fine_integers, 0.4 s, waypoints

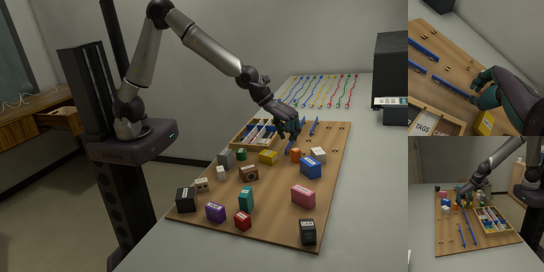R 599 135 850, 0 0 -100, 100 0 0, 12, tips 15 33 124, 24 60 125, 7 61 126, -10 40 66, -21 39 59. Base. Camera 861 -785 1300, -49 77 -40, 87 47 -17
59869,13547,85042,-22239,-22132,8,1237,1479,3291,12447,2426,5988,12492,651,6068,12557,-1031,3988,6581,-2150,3936,5927,0,0,0

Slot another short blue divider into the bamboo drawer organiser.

59875,13532,84223,-22250,-22171,63,1550,1479,3091,12447,2326,6288,12592,651,6268,12557,-1041,3997,6601,-2113,3899,5886,0,6,0
